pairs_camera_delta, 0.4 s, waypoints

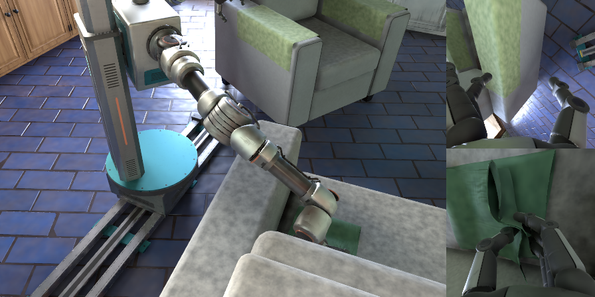R 276 332 1133, 23 59 77, -33 79 -51, 2, tips 0 -11 145, 23 -3 144, 0 8 148, -23 1 146. L 51 -681 1870, 50 44 74, -73 67 10, 100, tips 0 60 145, 23 -102 129, 0 -58 147, -23 -102 129. Base. Camera 1476, 0 -75 -66

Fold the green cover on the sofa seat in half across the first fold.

R: position x=+2 y=+1 z=-2 grip=+23 thumb thumb_x=+0 thumb_y=-12 thumb_z=+0 index index_x=+0 index_y=+21 index_z=+3 middle middle_x=+0 middle_y=+13 middle_z=-1 ring ring_x=+0 ring_y=+21 ring_z=+1 | L: position x=+0 y=+0 z=+0 thumb thumb_x=+0 thumb_y=+0 thumb_z=+0 index index_x=+0 index_y=+0 index_z=+0 middle middle_x=+0 middle_y=+0 middle_z=+0 ring ring_x=+0 ring_y=+0 ring_z=+0
